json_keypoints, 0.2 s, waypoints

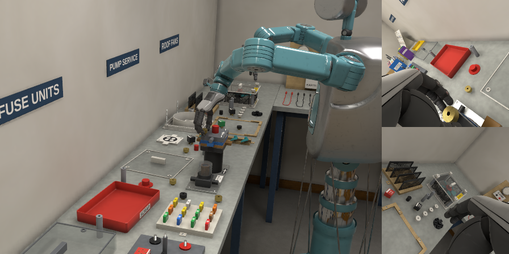R 427 -361 270, 0 0 -100, 26 -97 0, 96, tips 15 -12 123, 24 105 124, 6 106 125. L 515 242 181, 0 0 -100, -32 -95 0, 30, tips 15 -25 124, 24 -69 125, 6 -69 125. Base. Camera 166 1733 699, 25 -92 -32, -96 -27 4
{"right": {"points": [427.4, -360.9, 390.0, 411.7, -304.8, 270.2, 442.1, -416.8, 269.9], "thumb": [15.1, -12.0, 123.1], "index": [24.0, 105.4, 124.3], "middle": [6.2, 106.3, 125.3]}, "left": {"points": [515.0, 241.7, 300.5, 507.2, 218.3, 180.5, 523.2, 265.2, 180.6], "thumb": [15.2, -24.5, 124.5], "index": [23.6, -68.9, 125.2], "middle": [6.5, -69.3, 124.9]}, "base": [0.0, 0.0, 0.000]}

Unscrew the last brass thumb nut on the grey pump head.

{"right": {"points": [427.6, -360.9, 389.9, 412.0, -304.8, 270.0, 442.3, -416.8, 269.8], "index": [24.1, 105.5, 124.3], "middle": [6.1, 106.3, 125.3]}, "left": {"points": [515.0, 241.7, 301.1, 496.9, 224.9, 181.1, 533.4, 258.6, 181.2], "thumb": [14.4, -24.8, 124.5], "index": [23.6, -69.0, 125.2], "middle": [6.4, -69.4, 124.8]}, "base": [0.0, -0.1, 0.000]}
